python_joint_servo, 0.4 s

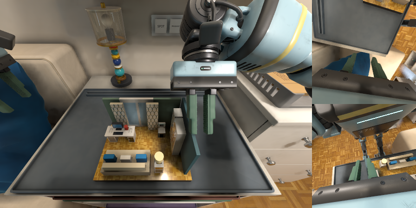R joints 131 25 -79 98 -33 110 -90, 346 -86 205, -71 0 -70, 0 100 0, 18. L joints -22 113 81 112 -69 106 -43, 431 358 197, 1 0 -100, -100 -1 -1, 45. Torso joints 319. Base. Head 0 45. Camera 223 0 392, 71 0 -71, 0 -100 0
right.servo_j([2.291, 0.435, -1.372, 1.711, -0.578, 1.923, -1.578])
right.gripper.move(0.018)
left.servo_j([-0.388, 1.964, 1.414, 1.947, -1.203, 1.857, -0.757])
left.gripper.move(0.045)
torso.move(0.319)
base.move(0.000, 0.000, 0.000)
head.move(0.000, 0.787)

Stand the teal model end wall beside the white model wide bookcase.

right.servo_j([2.503, 0.671, -1.511, 1.828, -0.755, 1.913, -1.810])
right.gripper.move(0.043)
left.servo_j([-0.389, 1.963, 1.414, 1.948, -1.203, 1.856, -0.757])
